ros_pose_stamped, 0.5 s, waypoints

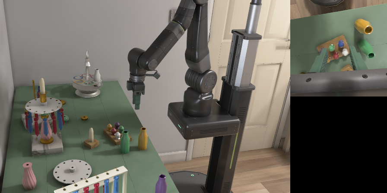R 402 57 187, 0 -1 -100, 7 100 -1, 44. Base. Camera 785 1353 867, -28 -86 -43, -96 29 6
pose: {position: {x: 0.4015, y: 0.0569, z: 0.1872}, orientation: {x: 0.035, y: 0.999, z: -0.004, w: 0.002}}
gripper: {position: 0.0443}
base: {forward: 0.0000, left: 0.0000, turn_left: 0.000}

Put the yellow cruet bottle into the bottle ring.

pose: {position: {x: 0.3875, y: 0.1462, z: 0.1502}, orientation: {x: 0.017, y: 1.000, z: -0.001, w: 0.000}}
base: {forward: -0.0001, left: 0.0000, turn_left: 0.000}
